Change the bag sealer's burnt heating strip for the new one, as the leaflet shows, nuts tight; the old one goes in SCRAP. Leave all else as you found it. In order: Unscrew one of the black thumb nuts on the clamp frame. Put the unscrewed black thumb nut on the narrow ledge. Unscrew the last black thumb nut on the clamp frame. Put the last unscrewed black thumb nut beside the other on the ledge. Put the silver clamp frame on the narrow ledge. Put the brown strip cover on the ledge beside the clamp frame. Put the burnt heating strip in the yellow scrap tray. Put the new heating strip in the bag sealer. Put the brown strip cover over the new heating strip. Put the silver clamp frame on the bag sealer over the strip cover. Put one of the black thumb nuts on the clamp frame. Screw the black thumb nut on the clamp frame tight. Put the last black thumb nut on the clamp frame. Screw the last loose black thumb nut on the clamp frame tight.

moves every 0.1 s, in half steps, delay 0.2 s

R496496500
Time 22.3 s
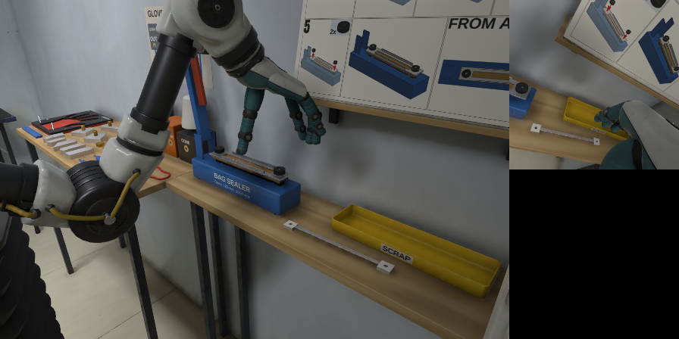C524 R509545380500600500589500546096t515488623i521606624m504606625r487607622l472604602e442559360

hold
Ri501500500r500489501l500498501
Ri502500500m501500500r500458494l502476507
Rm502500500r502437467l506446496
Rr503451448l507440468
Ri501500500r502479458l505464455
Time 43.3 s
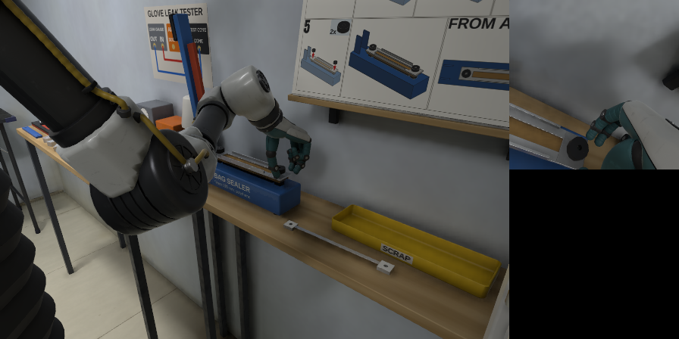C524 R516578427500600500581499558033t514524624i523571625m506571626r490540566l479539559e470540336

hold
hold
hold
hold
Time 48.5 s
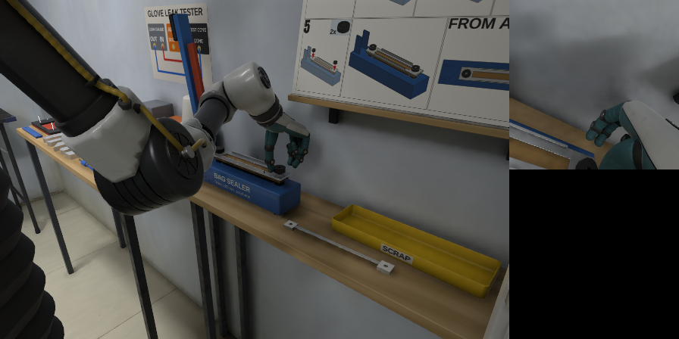C524 R519578428500600500582500558041t519515625i523571625m506571625r490540566l479539559e473538337

R440496496t499502500
R437496532t501500500
R468496553
R500500548t501499500i500489499
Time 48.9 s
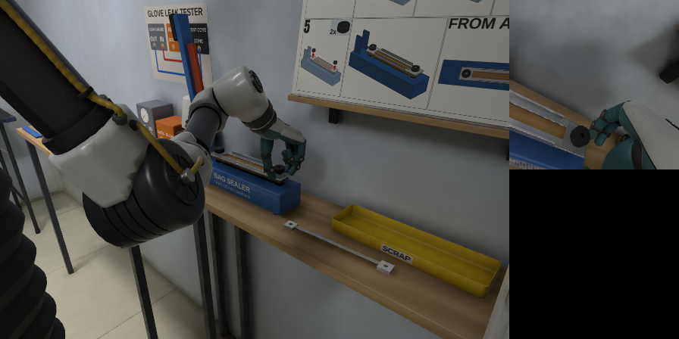C524 R513578423501600500582499558037t514523624i523578626m506572625r490540566l479539559e471541331

R519500517i500494499m501493499
R524498485i500499500m500497500
R517496477m500499500
Ri500501500
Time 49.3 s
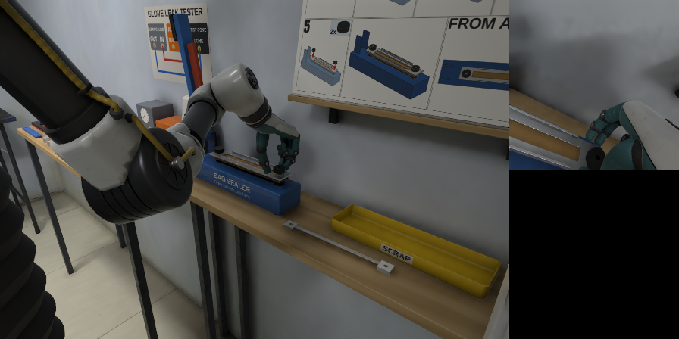C524 R513578430501600500581500558033t515522624i524570625m507571625r490540566l479539559e467540340

hold
hold
hold
hold
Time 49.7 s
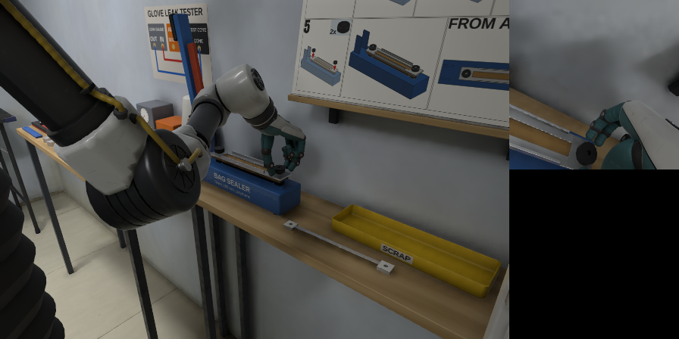C524 R514578428500600500581500558034t515522624i524571625m506571625r490540566l479539559e469540337

R483496521
R473498541
R501498532
R542498503
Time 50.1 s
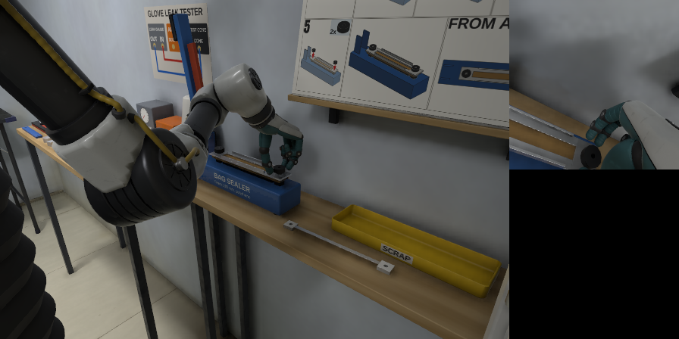C524 R513578431500600500581500558034t515522624i524571625m506571625r490540566l479539559e468540339

R553496464
R538496437
R506496430t490509499
R468496453t494511499
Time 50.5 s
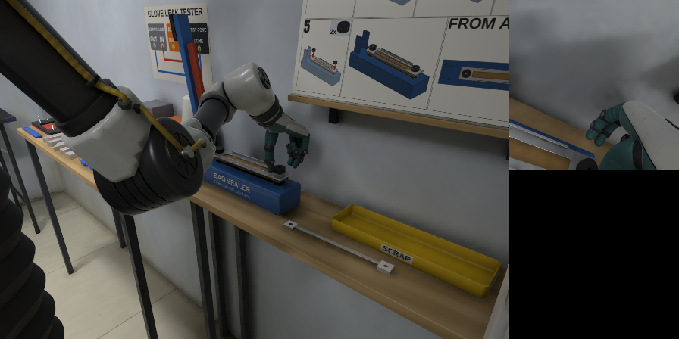C524 R519578428500600500582500558042t519514625i524571625m506571625r490540566l479539559e473538337

R440498492t499503500
R435496530t501500500
R460496559
R486500566t501499500i500489499
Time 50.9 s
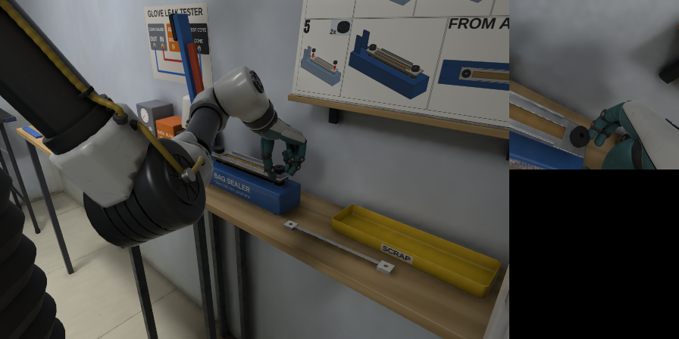C524 R513578423501600500582499558035t514524624i523577626m506571625r490540566l479539559e471541331

R524500545i500493499
R554496512i500499500
R559496470
R540496441
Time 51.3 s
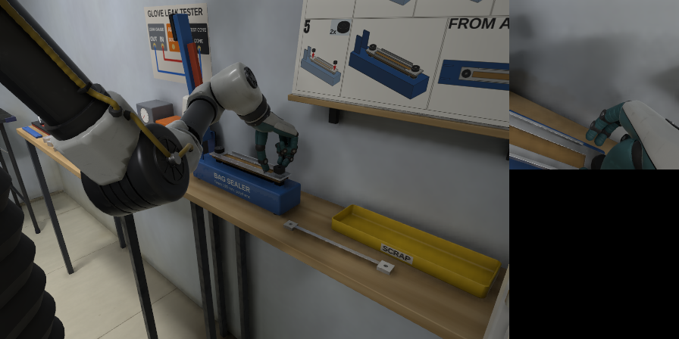C524 R513578434501600500581500558033t515522624i524570625m506571625r490540566l479539559e465540343

R510498430t491506499
R476496447t492513498
R444498486t498504499
R435496524t501500500
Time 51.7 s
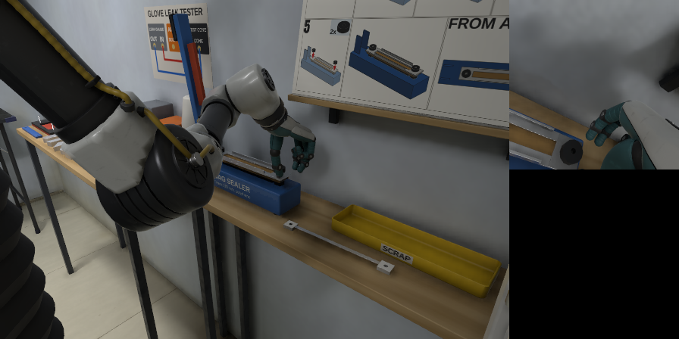C524 R519578424500600500581500558035t515521624i524571625m506571625r490540566l479539559e474538334

R456496555
R482500567i500490499
R518500549i500492499
R551498518i500499500
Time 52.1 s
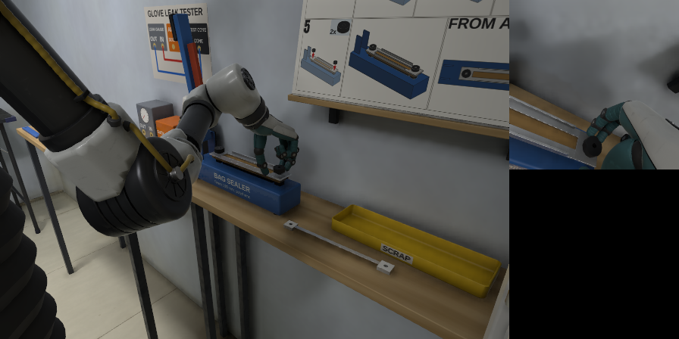C524 R510578429501600500582499558037t515523624i524574626m506576626r490540566l479539559e466542336

R559496476
R544496445
R514496430t492505500
R482496441t490513499
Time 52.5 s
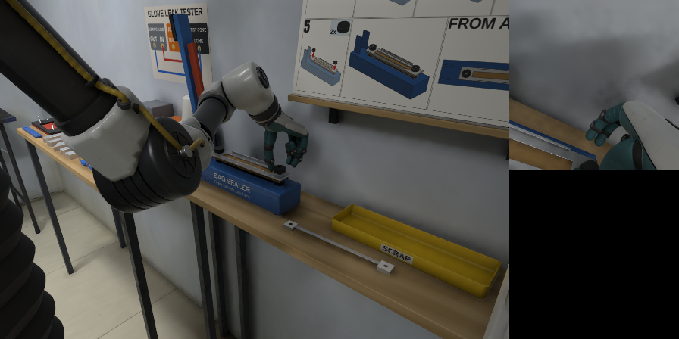C524 R517578432500600500581500558041t524515625i524571625m506571625r490540566l479539559e469538343

R447498478t498505500
R435498518t500501500
R452496554t501499500
R476500569t501499500i501491499
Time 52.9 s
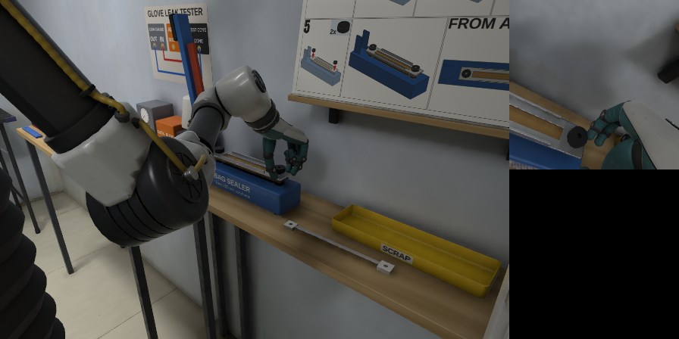C524 R514578422501600500582499558034t514523624i523574626m506571625r490540566l479539559e472540331

R512500554i500490499
R547498522i500498500m500496499
R561494480i500501500m500499500
R548496448
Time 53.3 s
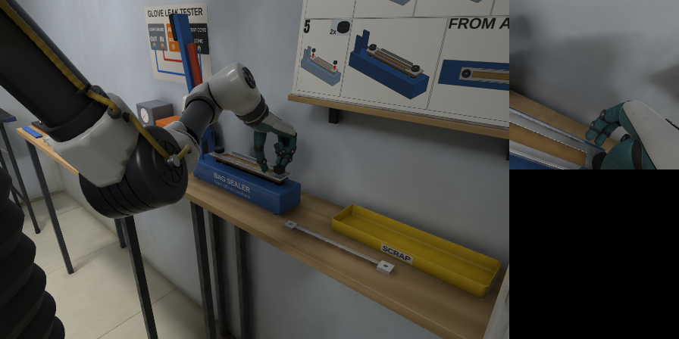C524 R512578434501600500581500558033t515522624i524570625m506571625r490540566l479539559e465540343

R518498431m500501500
R488498436t490513499
R451498474t497505499
R434496512t500501500
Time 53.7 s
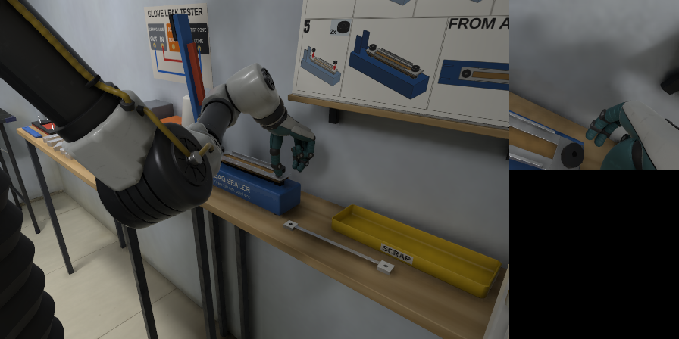C524 R518578423500600500581500558035t515522625i524571625m506571625r490540566l479539559e474539332

R448496550
R470498569i500493499
R506500558i499489499m501496500
R541498529i500497500m500495499
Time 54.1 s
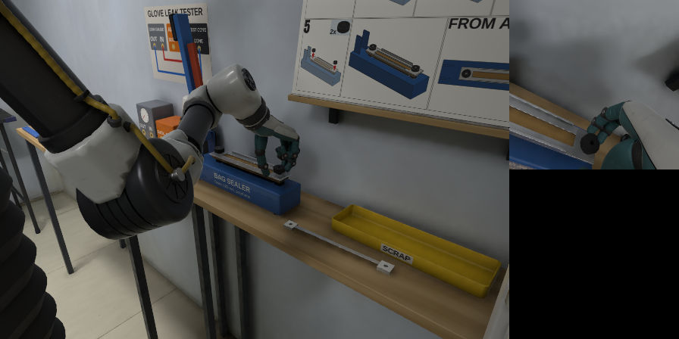C524 R511578428501600500582499558039t515523625i524575626m506577626r490540566l479539559e467542335

R560496486i500500501m500499500
R552496452i500501500
R524498431
R494498434t490511499
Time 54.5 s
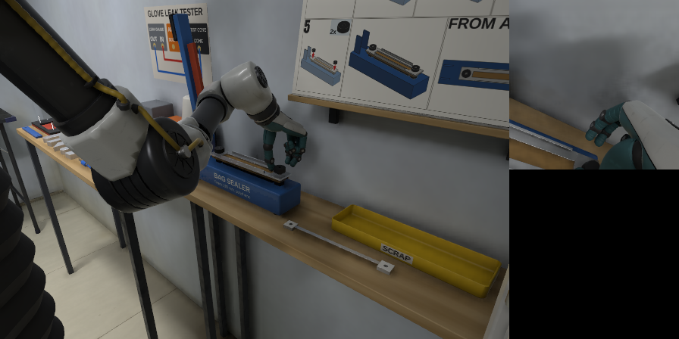C524 R517578433500600500581500558039t524517625i524571626m506571625r490540566l479539559e469538343

R455498467t496507499
R436496506t499502500
R443496544t501500500
R464498567t501499500
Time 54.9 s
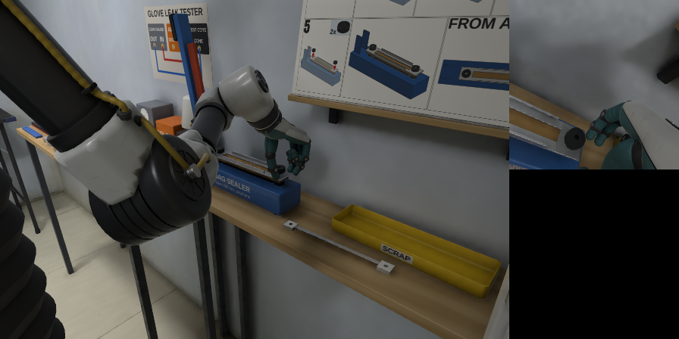C524 R515578422501600500581499558033t514523624i524571625m506571625r490540566l479539559e473540331

R502500560i500489499
R537500535i500497500m500494499
R560496494m500498500
R555496458i500501500
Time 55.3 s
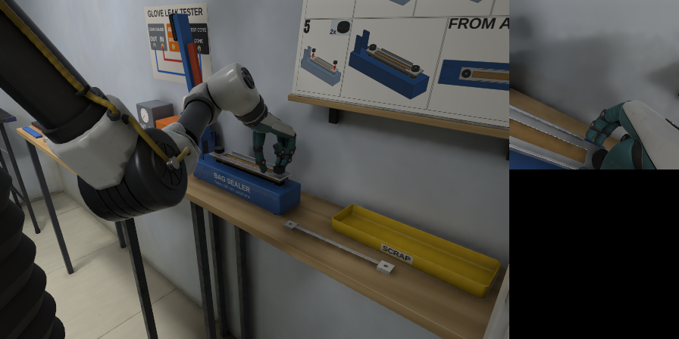C524 R511578434501600500581500558034t515523624i524570625m506572626r490540566l479539559e465541342

R528496433
R498496428t490509499m500501500
R461498461t494510499
R438498500t498502500
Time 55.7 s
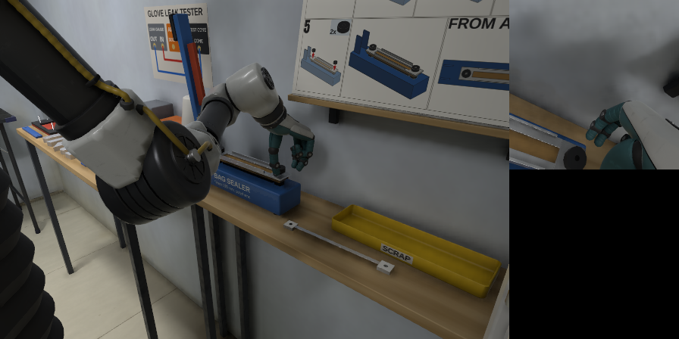C524 R519578424501600500582500558035t516521625i524571625m506571626r490540566l479539559e474539332

R441498540t499500500
R460496565t501499500
R496498562i500489499
R531498541m500493498
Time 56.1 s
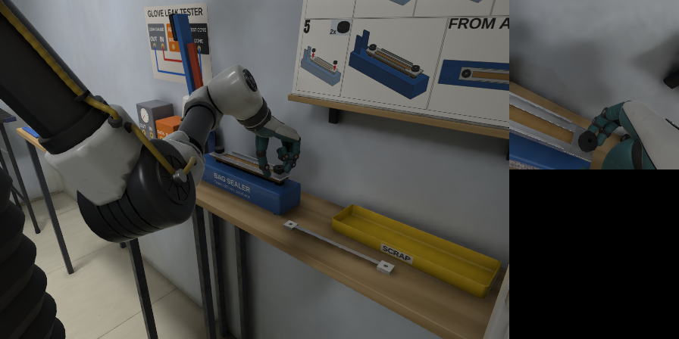C524 R510578429501600500582499558038t514523624i524574626m506577627r490540566l479539559e465542338

R558496500i500499500m500498499
R557496464i500501500
R524498445
R494498446t490507499
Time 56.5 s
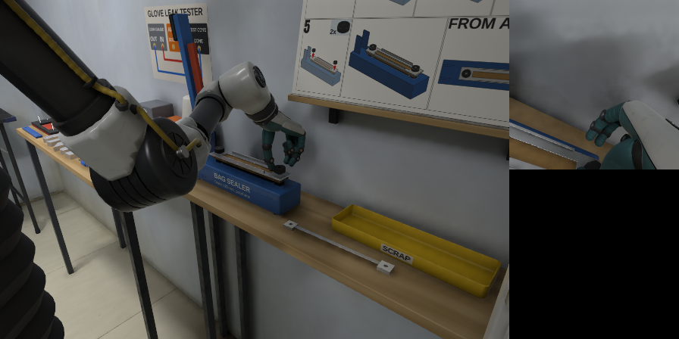C524 R516578433500600500581500558037t522519625i524570625m506571625r490540566l479539559e468539344

R477498481t491512498
R472498513t498503499
R479496521t500500501
R488496510
